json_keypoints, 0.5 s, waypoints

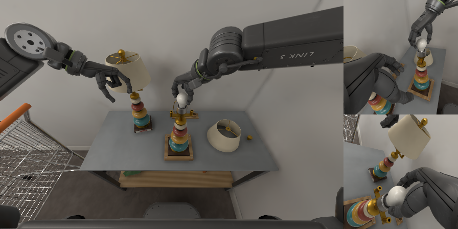R 453 -37 389, 0 0 -100, 75 66 0, 45, tips 12 10 105, 20 68 106, 5 68 106, -9 33 55, -18 33 50. L 430 166 425, -32 -36 -88, -75 67 -1, 47, tips 12 -9 105, 20 -69 105, 5 -69 105, -8 -34 55, -18 -32 50. Base. Head 0 48. Camera 133 1 657, 67 0 -74, 0 -100 0
{"right": {"points": [453.1, -36.7, 509.0, 428.7, -58.9, 389.1, 477.3, -15.7, 388.8], "thumb": [12.4, 10.4, 104.5], "index": [19.7, 68.2, 105.7], "middle": [5.3, 68.0, 105.7], "ring": [-8.6, 33.2, 54.9], "little": [-17.9, 32.6, 50.0]}, "left": {"points": [467.7, 209.5, 529.8, 404.6, 188.4, 424.4, 454.7, 143.7, 424.8], "thumb": [12.4, -9.1, 104.7], "index": [20.0, -69.0, 105.4], "middle": [5.5, -68.7, 105.5], "ring": [-8.0, -34.3, 54.9], "little": [-18.1, -32.5, 49.6]}, "base": [0.0, 0.0, 0.000], "head": [0.001, 0.836]}

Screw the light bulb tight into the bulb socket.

{"right": {"points": [453.5, -36.9, 509.0, 430.0, -52.0, 389.1, 476.1, -22.6, 388.8], "thumb": [12.4, 15.4, 104.5], "index": [19.7, 63.2, 105.8], "middle": [5.3, 61.9, 105.7], "ring": [-7.8, 33.3, 54.3], "little": [-17.6, 32.6, 49.6]}, "left": {"points": [468.0, 209.8, 530.2, 404.9, 188.7, 424.8, 455.0, 143.9, 425.1], "index": [20.0, -68.4, 105.4], "middle": [5.5, -68.5, 105.4], "ring": [-8.0, -34.3, 55.0], "little": [-17.6, -32.5, 49.6]}, "base": [0.1, -0.9, 0.000]}
